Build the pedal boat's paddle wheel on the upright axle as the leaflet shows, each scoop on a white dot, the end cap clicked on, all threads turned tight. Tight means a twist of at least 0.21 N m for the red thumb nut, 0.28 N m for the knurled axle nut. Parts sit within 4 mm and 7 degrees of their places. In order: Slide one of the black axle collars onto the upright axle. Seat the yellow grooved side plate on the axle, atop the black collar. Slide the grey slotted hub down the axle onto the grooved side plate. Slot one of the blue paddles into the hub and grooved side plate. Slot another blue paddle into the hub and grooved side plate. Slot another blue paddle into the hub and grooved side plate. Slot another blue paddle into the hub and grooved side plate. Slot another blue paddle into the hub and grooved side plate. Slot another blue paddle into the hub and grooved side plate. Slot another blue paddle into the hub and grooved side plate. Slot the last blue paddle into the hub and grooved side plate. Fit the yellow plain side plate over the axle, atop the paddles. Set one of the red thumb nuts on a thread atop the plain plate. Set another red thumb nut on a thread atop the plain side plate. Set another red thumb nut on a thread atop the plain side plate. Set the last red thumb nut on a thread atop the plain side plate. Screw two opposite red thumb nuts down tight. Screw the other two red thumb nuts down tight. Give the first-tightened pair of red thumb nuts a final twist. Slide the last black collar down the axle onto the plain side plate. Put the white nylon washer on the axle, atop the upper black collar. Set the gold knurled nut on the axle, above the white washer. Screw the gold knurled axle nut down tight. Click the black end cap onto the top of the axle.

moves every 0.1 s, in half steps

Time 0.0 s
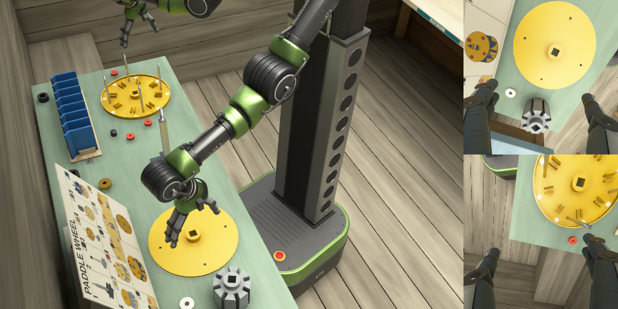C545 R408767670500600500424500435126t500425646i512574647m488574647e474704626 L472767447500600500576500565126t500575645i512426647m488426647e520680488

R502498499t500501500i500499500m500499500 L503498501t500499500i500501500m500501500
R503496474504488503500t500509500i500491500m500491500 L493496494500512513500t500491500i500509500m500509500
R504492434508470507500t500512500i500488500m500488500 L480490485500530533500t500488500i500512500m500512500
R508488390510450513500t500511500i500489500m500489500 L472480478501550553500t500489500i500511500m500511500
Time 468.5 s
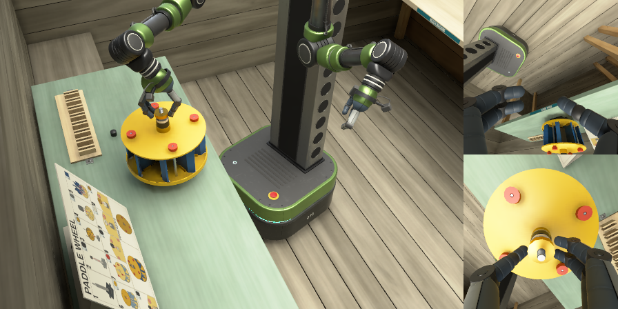C545 R443749538500600500400500508038t500472645i512529646m488526647e462692618 L581758536467594511466500406045t500532629i512470630m488469631e567744614

R502500504500618500500t500508498i500493499m500494498
R502498504500642500500t500505499i500497500m500495499
R501498502500652500500t500506499i500497500m500494499
R501498502497654499500t500507499i500496500m500494499
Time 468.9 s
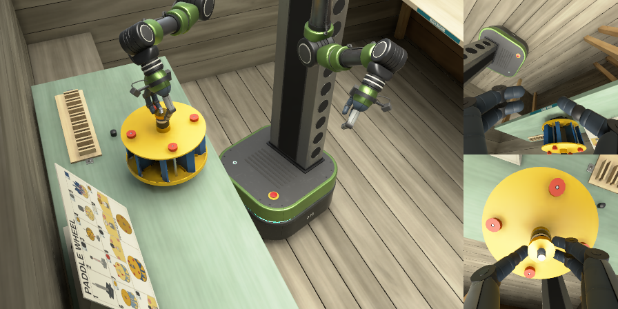C545 R443749538500600502439498579033t500474644i512526646m488525646e467708627 L582757536467594511466500406045t500532629i512470630m488469631e567744614

R501498502497650499500t500509498i500495499m500493498
R501498502496628500500t500510497i500494498m500492498
R501498502498596501500t500508498i500495499m500494499
R501496502498538501500t500502500i500499500m500498500
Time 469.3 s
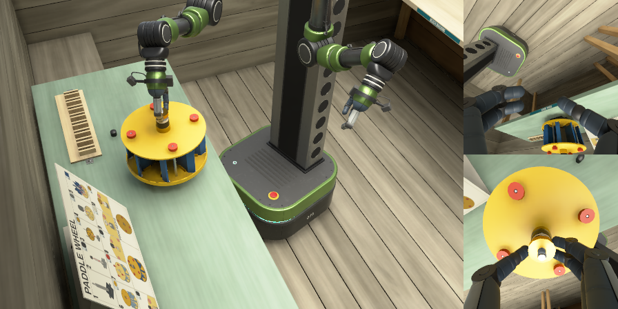C545 R443749538501600500504500600033t500475644i512526646m488525646e473717633 L581757536467594511466500406045t500532629i512470630m488469631e567744614

R502496504498480501500t500499500i500501500m500501500
R502496504500422500500t500497500i500502500m500502500
R502496504500382500500t500496500i500503500m500504500
R499496503500358500500t500496500i500504500m500504500
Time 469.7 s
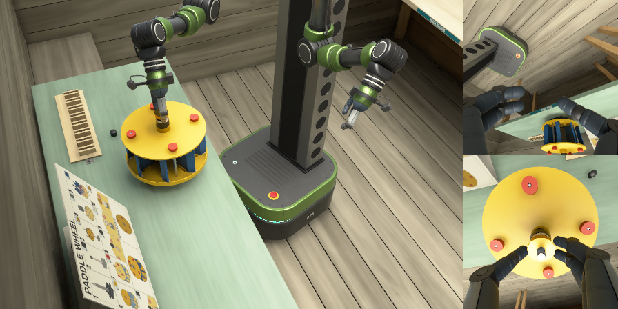C545 R443749538500600501463499593039t500471645i512528646m488528647e471715632 L581757536467594511466500406045t500532629i512470630m488469631e567744614

R499496503497348499500i500503500
R501496502496346497500
R502496504498350496500t500503501i500496500m500496500
R504496503498370496500m500495500
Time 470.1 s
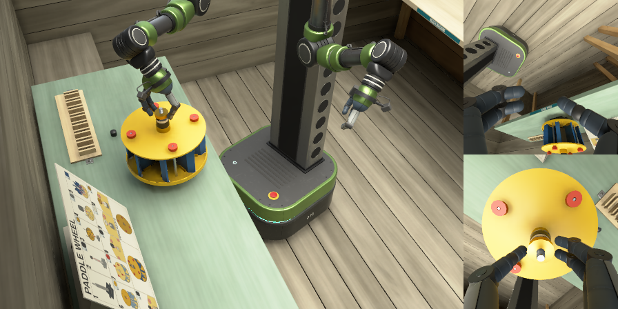C545 R443749538499600500405499532040t500471645i512529646m488528647e464701623 L581757536467594511466500406045t500532629i512470630m488469631e567744614

R504496505498402496500t500504500i500496500m500495500
R504498505499462498500t500499500i500496500m500495500
R502498504500520500500i500496500m500501500
R501500502500580500500i500499500m500501500
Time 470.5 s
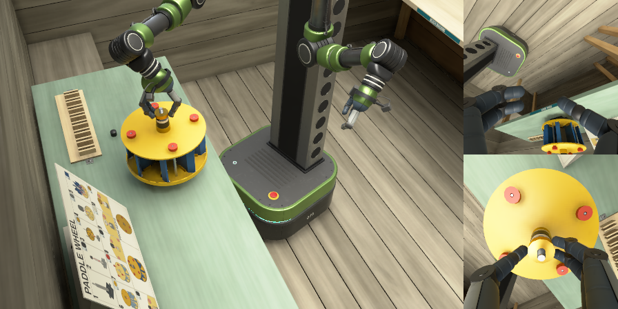C545 R443749538500600500401500513037t500471645i512525646m488526647e462692618 L581757536467594511466500406045t500532629i512470630m488469631e567744614

R501500502500620500500t500506499i500498500m500496499
R502500504500642500500t500512497i500495498m500491498
R502498504499650498500t500515496i500492498m500489497
R502496504499652498500t500512497m500489497
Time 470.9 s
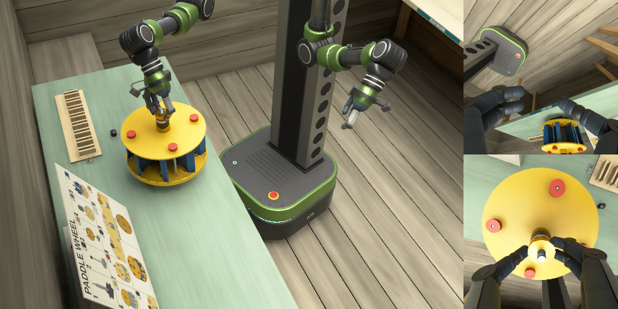C545 R443749538500600501439499579032t500475645i512523646m488525647e467708627 L581757536467594511466500406045t500532629i512470630m488469631e567744614

R502496504497648499500t500512497i500492498m500488497
R504496503498628501500
R504496503496602502500
R504496503496564502500
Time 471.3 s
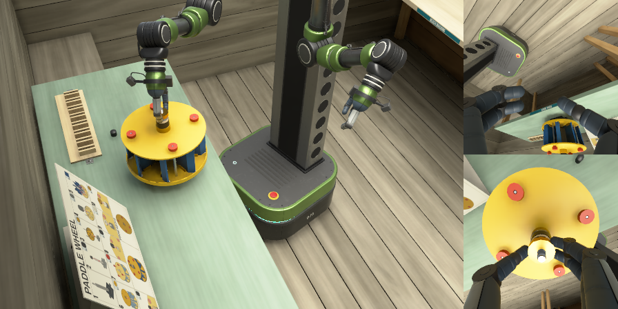C545 R443749538501600500505500600031t500475645i512523646m488525647e473716633 L581757536468594511466500406045t500532629i512470630m488469631e567744613

hold
hold
hold
hold
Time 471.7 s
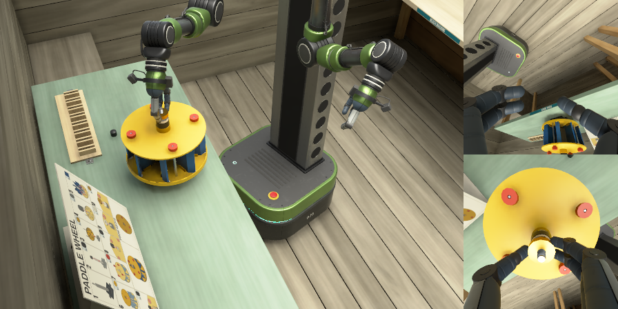C545 R443749538500600499514500599031t500475645i512523646m488525647e474718634 L581757536467594511466500406045t500532629i512470630m488469631e567744613

R504496503500476500500t500509498i500495499m500491498
R504494503500446500500t500503499i500498499m500497499
R504494503502406499500t500499500i500501500m500501500
R505494502500376500500t500498500i500502500m500502500
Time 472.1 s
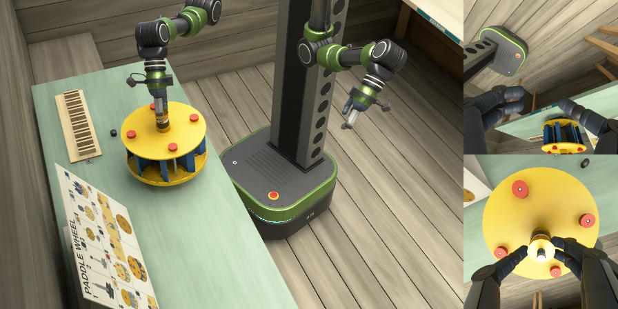C545 R443749538500600501481499598035t500473645i512525646m488525647e473716633 L581757536467594511466500406045t500532629i512470630m488469631e567744613

R504494503500356500500t500497500i500503500m500504500
R501496502497348499500t500497500i500504500m500505500
R499496503499346498500t500496500i500505500m500505500
R499498503498350496500t500504500i500501500m500495500
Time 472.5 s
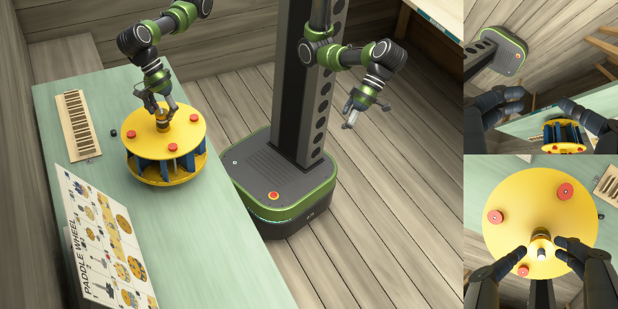C545 R443749538499600501414499550043t500469645i512529646m488530647e466706626 L582757536467594511466500406045t500532629i512470630m488469631e567744614

R502496504498372496500i500501500m500495500
R504496503498404496500m500495500
R504496505499462498500t500501500m500499500
R502498504500520500500t500504499i500496500m500496499
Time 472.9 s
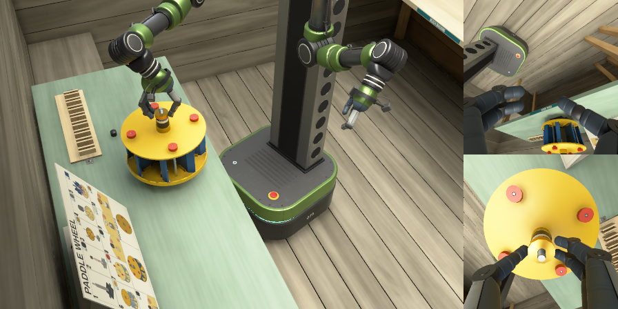C545 R444749538500600500400500505038t500473646i512529646m488527647e462691618 L581758536467594511466500406045t500532629i512470630m488469631e567744614

R500500504500578500500t500509497i500492499m500491497
R499500503500618500500t500512496i500490498m500489497
R499498503500642500500i500493498
R501498502500650500500t500512497i500493499m500490498
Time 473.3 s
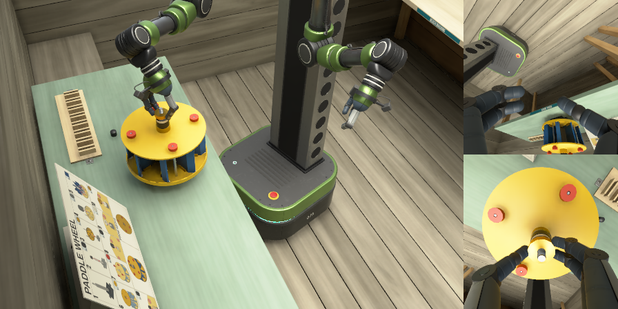C545 R443749538499600501423499564033t500475645i512525646m488525646e465704625 L582757536467594511466500406045t500532629i512470630m488469631e567744614

R501498502497654499500
R502498504497650499500
R502498504497628499500i500492498
R502496504498596501500t500509497i500494498m500492498
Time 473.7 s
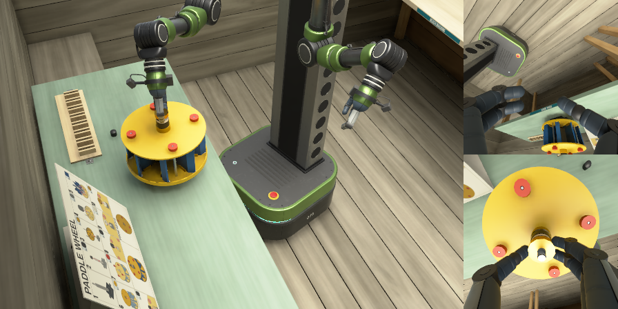C545 R443749538501600501493499600032t500475645i512525646m488524647e472716632 L581757536467594511466500406045t500532629i512470630m488469631e567744614

R501496502498538501500t500503499i500498499m500498499
R502496504498480501500t500499500i500501500m500501500
R502496504500422500500t500498500i500502500m500503500
R502496504500382500500t500497500i500503500m500504500
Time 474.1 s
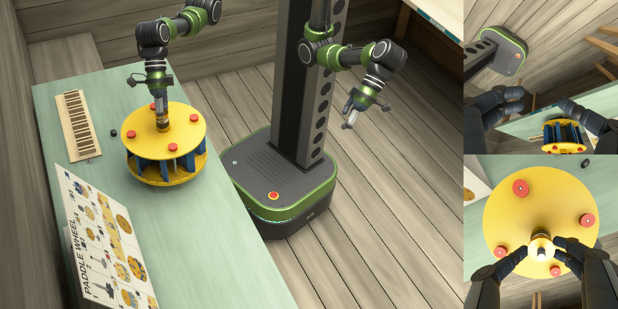C545 R443749538500600501481499598037t500473645i512527646m488527647e472716633 L581757536467594511466500406045t500532629i512470630m488469631e567744614

R499496503500358500500t500496500i500504500m500505500
R501496502497348499500t500495500m500504500
R501496502496346497500t500495500
R502498504498350496500t500503500i500496500m500495500
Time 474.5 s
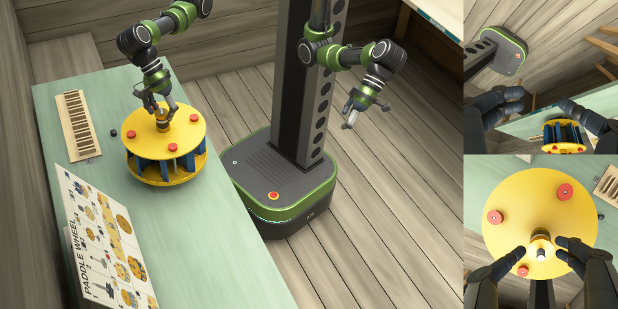C545 R443749538499600500414499550046t500468645i512531646m488531647e466706626 L581757536467594511466500406045t500532629i512470630m488469631e567744614

R504496503498372496500m500495500
R504496505499404498500m500495500
R504496505499462498500t500499500i500496500m500495500
R502498504500520500500i500496500
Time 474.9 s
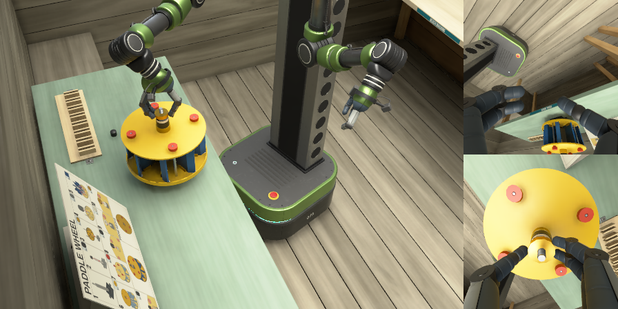C545 R444749538500600500400500505038t500471645i512526646m488526647e462691618 L581758536467594511466500406045t500532629i512470630m488469631e567744614

R499500503500578500500t500500501i500501500m500499499
R502500504500618500500t500506499i500497499m500496498
R502500504500642500500t500511498i500494499m500493498
R502498504499652498500t500513496i500491498m500490498
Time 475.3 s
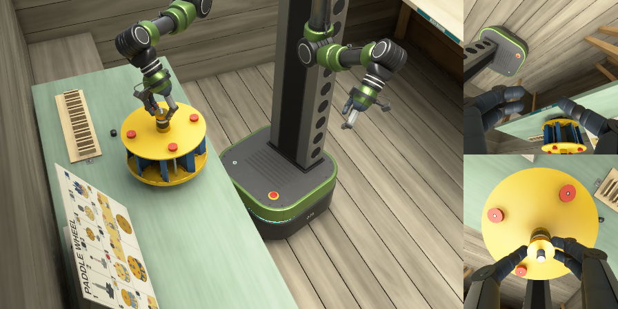C545 R443749538499600501423499564033t500474645i512523646m488524646e465705625 L581757536467594511466500406045t500532629i512470630m488469631e567744614

R502498504497654499500
R504498503497650499500t500512497i500492498m500488497
R504496503497628499500
R503496501496600502500
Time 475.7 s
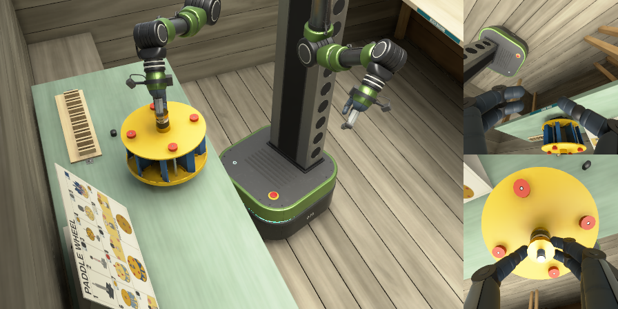C545 R443749538501600501494499600032t500474645i512523646m488524646e472716632 L581757536467594511466500406045t500532629i512470630m488469631e567744614

R503496501498562501500
R503496501499532503500
hold
hold
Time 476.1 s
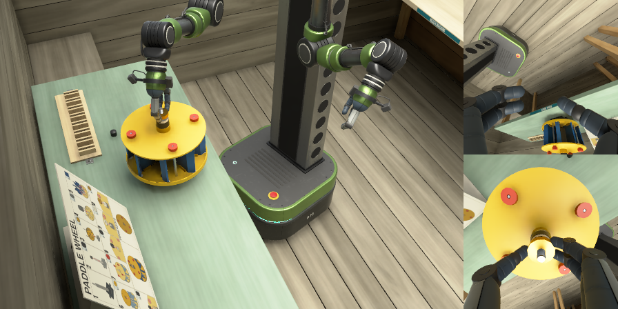C545 R443749538500600500514500599032t500475645i512523646m488524646e474717633 L581757536467594511466500406045t500532629i512470630m488469631e567744613

hold
hold
R503496501500474500500t500506499i500496499m500494499
R503496501500446500500t500501500i500499500m500499500
R504494503500406500500t500499500i500501500m500502500
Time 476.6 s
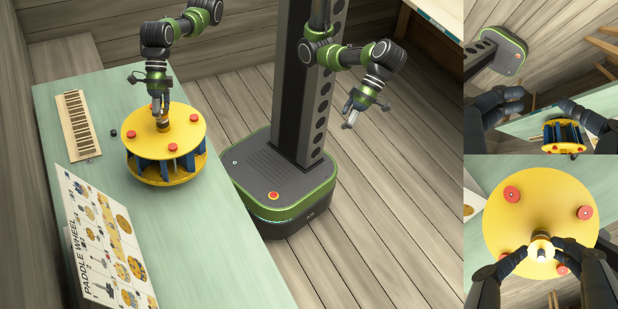C545 R443749538500600501503499600033t500474645i512523646m488525647e474717633 L581757536467594511466500406045t500532629i512470630m488469631e567744613

R504494503500376500500t500497500i500503500m500503500
R502496504499356498500t500496500i500503500m500504500
R499496503499350498500t500495500i500505500m500505500
R499498503498348496500t500497500i500505500m500504500
